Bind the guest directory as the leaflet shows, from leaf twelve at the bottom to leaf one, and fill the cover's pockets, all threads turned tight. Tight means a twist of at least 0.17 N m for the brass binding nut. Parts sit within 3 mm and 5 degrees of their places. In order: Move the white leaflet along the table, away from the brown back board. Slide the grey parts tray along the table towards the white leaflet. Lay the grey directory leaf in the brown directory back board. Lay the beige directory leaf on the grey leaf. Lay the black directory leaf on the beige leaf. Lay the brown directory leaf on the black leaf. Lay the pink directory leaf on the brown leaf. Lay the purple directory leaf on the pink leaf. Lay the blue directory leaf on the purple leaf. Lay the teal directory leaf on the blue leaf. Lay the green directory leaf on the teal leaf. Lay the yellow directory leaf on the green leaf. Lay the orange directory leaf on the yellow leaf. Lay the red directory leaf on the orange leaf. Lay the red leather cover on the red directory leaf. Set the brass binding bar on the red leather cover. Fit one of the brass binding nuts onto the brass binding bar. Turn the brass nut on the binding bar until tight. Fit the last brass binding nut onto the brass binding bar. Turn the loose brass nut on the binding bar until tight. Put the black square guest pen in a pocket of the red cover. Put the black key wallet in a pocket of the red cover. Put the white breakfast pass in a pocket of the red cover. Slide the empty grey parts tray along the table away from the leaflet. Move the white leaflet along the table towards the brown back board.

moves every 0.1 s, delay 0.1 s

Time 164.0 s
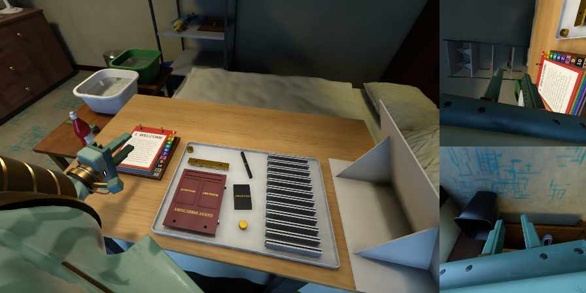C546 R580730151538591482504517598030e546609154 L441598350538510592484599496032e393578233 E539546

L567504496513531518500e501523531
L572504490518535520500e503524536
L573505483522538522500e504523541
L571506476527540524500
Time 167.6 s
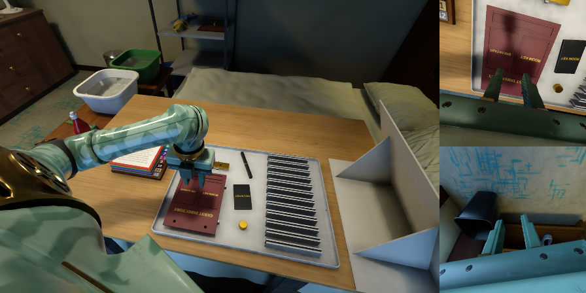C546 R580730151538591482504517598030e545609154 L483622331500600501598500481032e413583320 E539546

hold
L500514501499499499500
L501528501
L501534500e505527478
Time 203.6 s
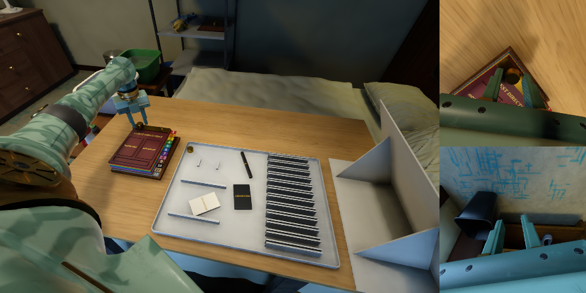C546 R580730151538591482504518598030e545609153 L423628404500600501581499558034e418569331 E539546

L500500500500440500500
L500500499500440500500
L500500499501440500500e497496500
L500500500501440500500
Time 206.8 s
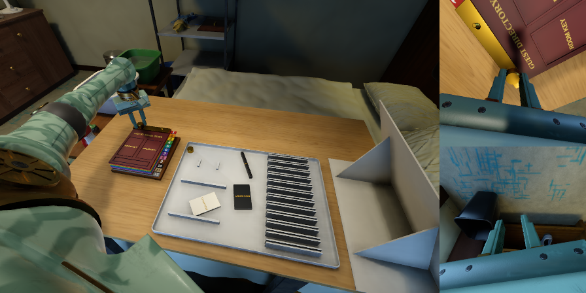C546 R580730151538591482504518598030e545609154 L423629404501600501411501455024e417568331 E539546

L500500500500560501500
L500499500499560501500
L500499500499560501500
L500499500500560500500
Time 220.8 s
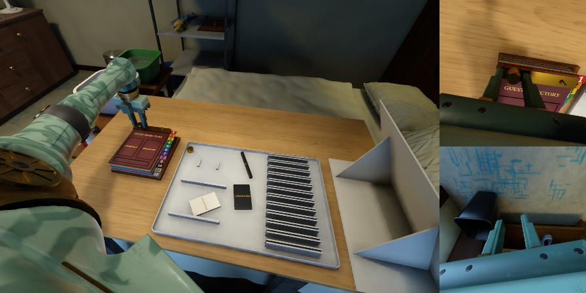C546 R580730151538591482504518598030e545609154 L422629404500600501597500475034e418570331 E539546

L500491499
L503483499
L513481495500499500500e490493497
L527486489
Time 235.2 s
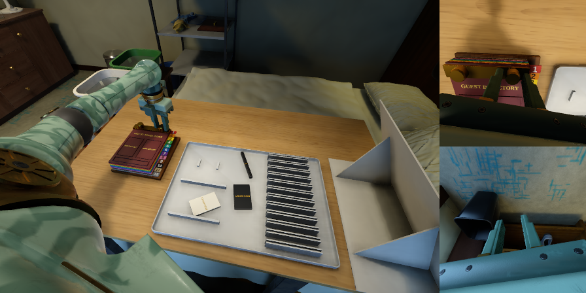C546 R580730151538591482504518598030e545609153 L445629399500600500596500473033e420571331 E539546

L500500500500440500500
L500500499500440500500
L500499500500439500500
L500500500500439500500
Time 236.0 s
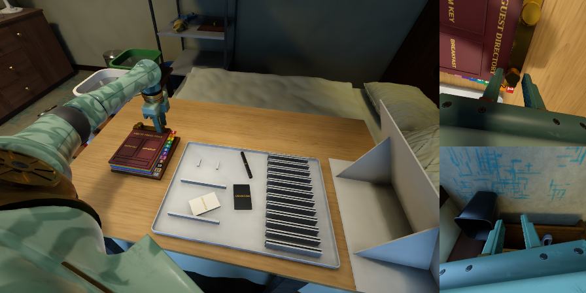C546 R580730151538591482504518598030e545609153 L445628399501600501506499600033e419570331 E539546

L500500500500439500500
L500500500500439500500
L500499500500440500500
L500499500500440500500
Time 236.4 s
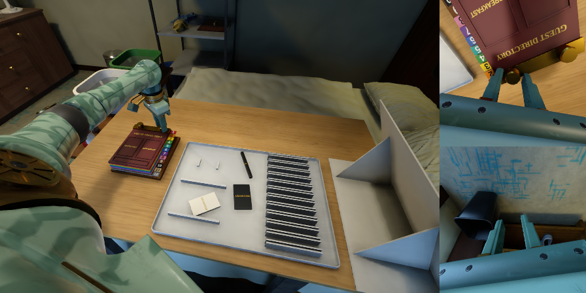C546 R580730151538591482504518598030e545609153 L445628399500600501419500559033e418569331 E539546

L500500499500440500500
L500500499500439500500
L500499500500439500500
L499499500500440500500
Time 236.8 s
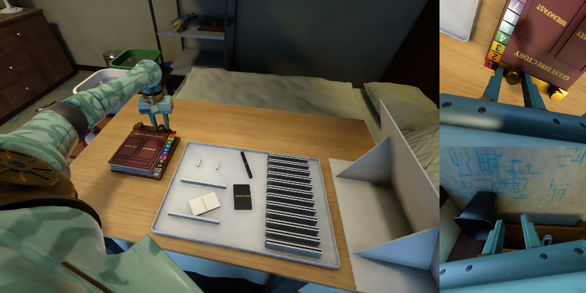C546 R580730151538591482504518598030e545609153 L445628399500600500404500473033e418568332 E539546

L499500500500440500500
L500500500501440500500
L501499500501440500500
L500499499500439499500
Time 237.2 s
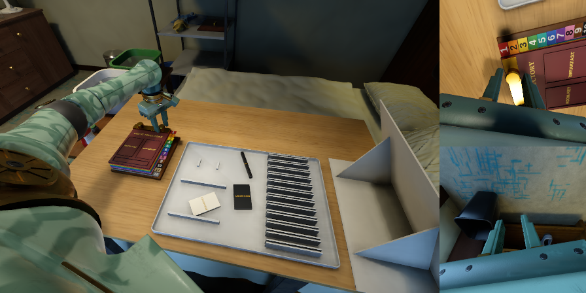C546 R580730151538591482504518598030e545609153 L445628399500600500450500413033e418567332 E539546

L500500499500441499500
L500500500500453500500
L500499500500468500466
L500500500500483500500
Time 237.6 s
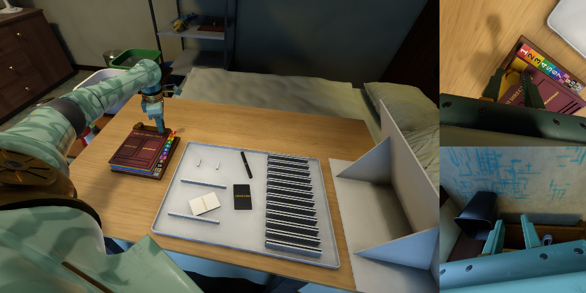C546 R580730151538591482504518598030e545609153 L445628399501600500528500404033e418566332 E539546

hold
hold
hold
hold
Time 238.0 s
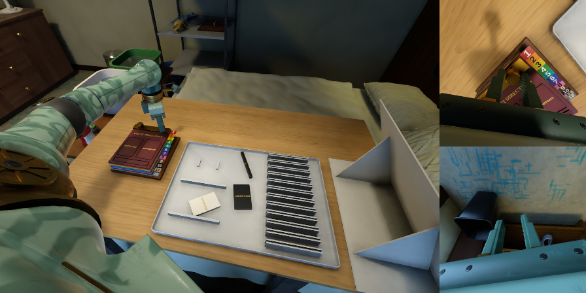C546 R580730151538591482504518598030e545609153 L445629399501600500533500406024e418566332 E539546

L500499500500503500500
L500499500500516500500
L500499500501531500500
L500499500500545500500
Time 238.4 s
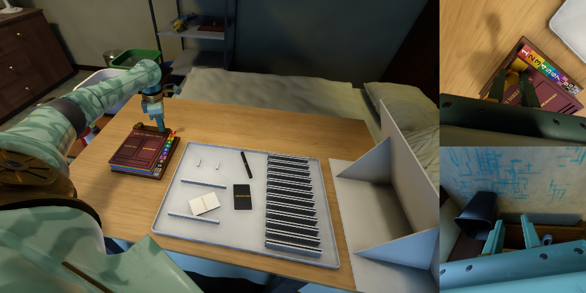C546 R580730151538591482504518598030e545609153 L445629399501600500517500402024e418566332 E539546

L500499500500554500500
L500499500500558500500
L500499500500559500500
L500499500500559500500
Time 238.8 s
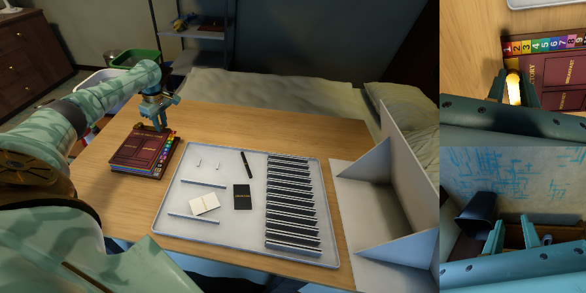C546 R580730151538591482504518598030e545609153 L445629399500600500442500419024e418567332 E539546

L500499500500559500500
L500499500500559500500
L500499500500559500500
L500499500500559500500
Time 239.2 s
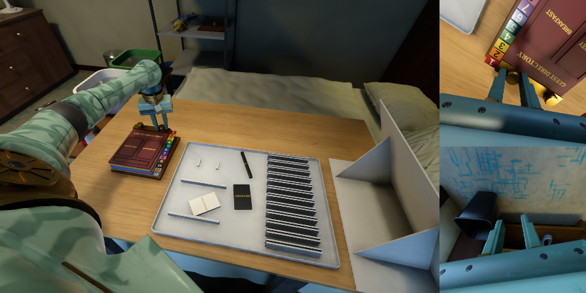C546 R580730151538591482504518598030e545609153 L445629399500600500400500503024e418568331 E539546

L500499500500559500500
L500499500500559500500
L500499500500559500500
L500499500500559500500
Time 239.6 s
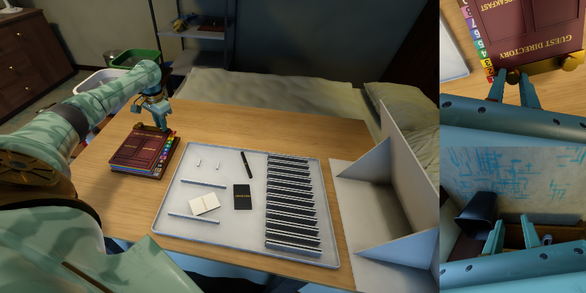C546 R580730151538591482504518598030e545609153 L445629399501600501438500578024e418569331 E539546

L500499500500559500500
L500498500500559500500
L500498500500559500500
L500498500500559500500
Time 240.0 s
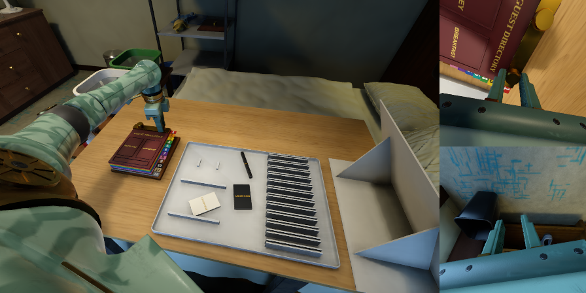C546 R580730151538591482504518598030e545609153 L445629399501600501509499600024e419570331 E539546

L500498500500559500500
L500498500500559501500
L500498500500559501500
L500498500500559500500
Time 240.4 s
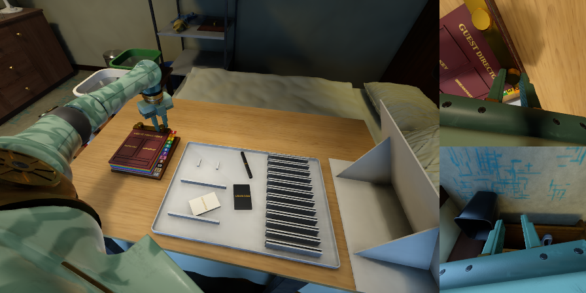C546 R580730151538591482504518598030e545609153 L445629399500600500582499557024e419571331 E539546

L500498500500559500500
L500498500500559500500
L500498500500556500500
L500498500500545500500
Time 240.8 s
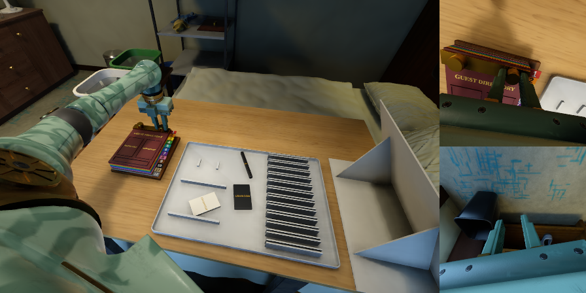C546 R580730151538591482504518598030e545609153 L445629399501600501594500465024e420572331 E539546

L500498500500532500510
L500498500500517500500
hold
hold
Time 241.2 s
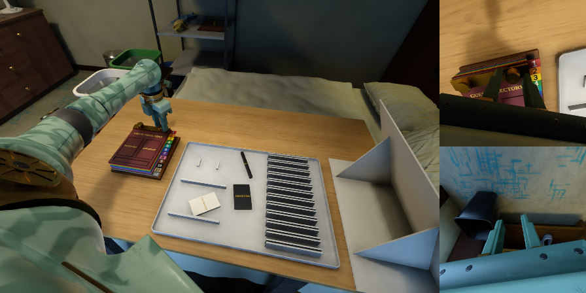C546 R580730151538591482504518598030e545609153 L445628399501600501579500438034e420572331 E539546

L500500499500500500500
hold
hold
hold
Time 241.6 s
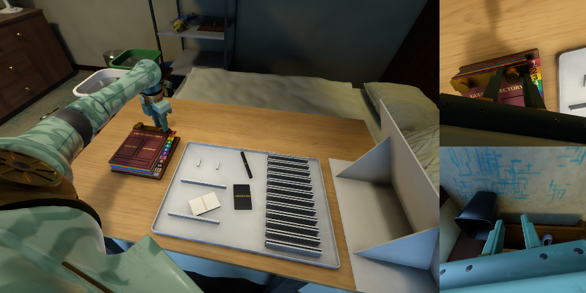C546 R580730151538591482504518598030e545609153 L445628399501600501579500438034e420572331 E539546

L499501500500484500500
L499501500500467500500
L500500500500453500500
L500500500500445500500
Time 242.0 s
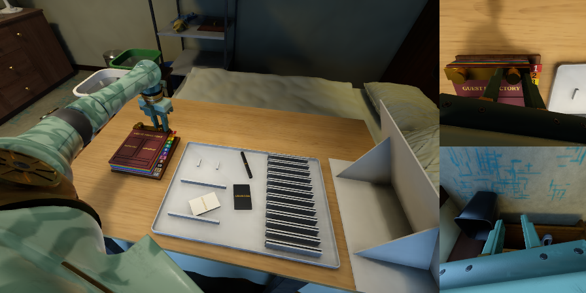C546 R580730151538591482504518598030e545609153 L445629399501600501594500466034e420572331 E539546

L500500500500441500500
L500499500500441500500
L500499500500440500500
L500499500500440500500
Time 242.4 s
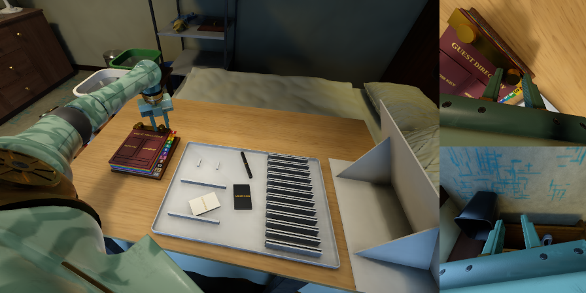C546 R580730151538591482504518598030e545609153 L445629399500600500587499550034e419571331 E539546

L500499500500440500500
L500499500500440500500
L500500499500441500500
L500500499500441500500
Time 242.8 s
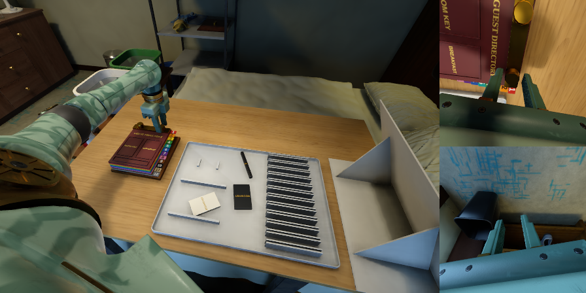C546 R580730151538591482504518598030e545609153 L445629399501600500516500599034e419570331 E539546

L500500500500440500500e501501500
L500499500500440500500
L500500499500440500500
L500499500500440500500
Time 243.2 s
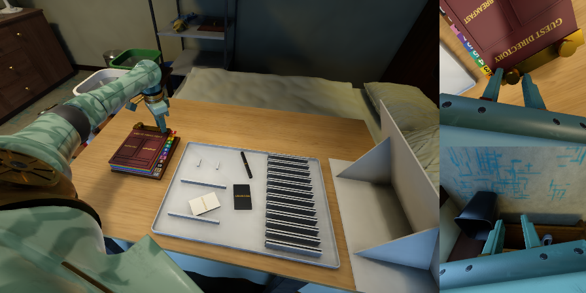C546 R580730151538591482504518598030e545609153 L445629399500600500434500575034e419570331 E539546

L500499500500440500500
L500500500500441500500
L500500500500441500500
L500499499500440500500
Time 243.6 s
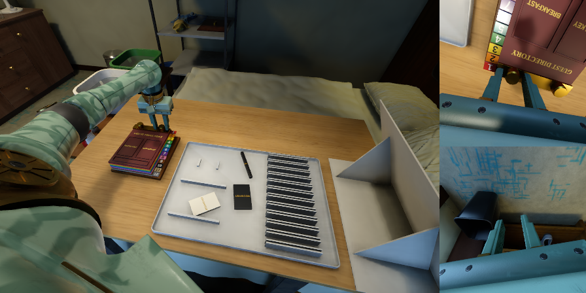C546 R580730151538591482504518598030e545609153 L445629399500600500400500497034e419569331 E539546

L500499499500440500500
L500499500500440500500
L500500500501440500500
L500500500501443500500
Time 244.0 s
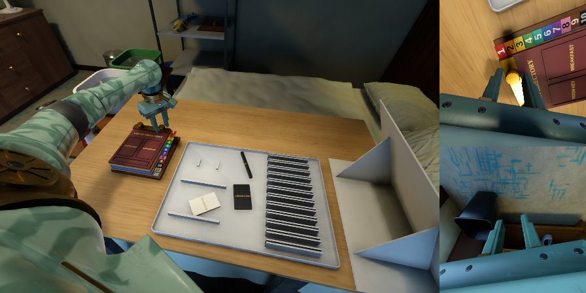C546 R580730151538591482504518598030e545609153 L445629399500600500439500420034e419568332 E539546

L500500500500454500500
L500499500500468500466
L500500499500483500500
L500499500
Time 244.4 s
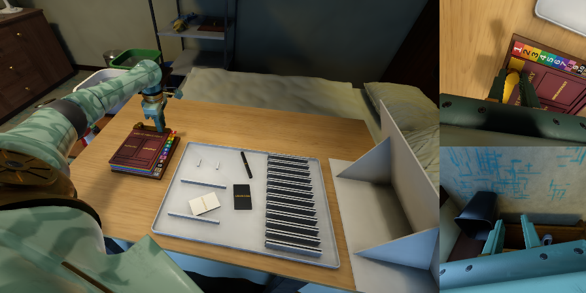C546 R580730151538591482504518598030e545609153 L445629399500600500496500400023e418567332 E539546

hold
L500499500500503500500
L500499500500516500500
L500499500500532500500
